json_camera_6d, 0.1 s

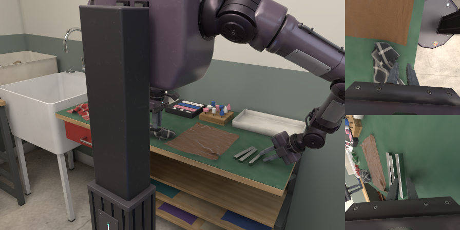R 360 160 1094, -58 42 70, 49 87 -11, 18. L -67 41 1217, -2 92 39, -54 31 -78, 18. Base. Camera 1404, 2 -92 -38
{"right": {"position": [0.360, 0.160, 1.094], "rotation": [0.654, -0.273, 0.705, 0.486, 0.867, -0.115], "gripper": 0.018}, "left": {"position": [-0.067, 0.041, 1.217], "rotation": [0.841, 0.225, -0.492, -0.541, 0.314, -0.780], "gripper": 0.018}, "base": [0.000, 0.000, 0.000]}

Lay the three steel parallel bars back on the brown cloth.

{"right": {"position": [0.359, 0.151, 1.090], "rotation": [0.654, -0.274, 0.705, 0.498, 0.857, -0.130], "gripper": 0.018}, "left": {"position": [-0.067, 0.041, 1.217], "rotation": [0.841, 0.225, -0.492, -0.541, 0.314, -0.780], "gripper": 0.018}, "base": [0.000, 0.000, 0.000]}
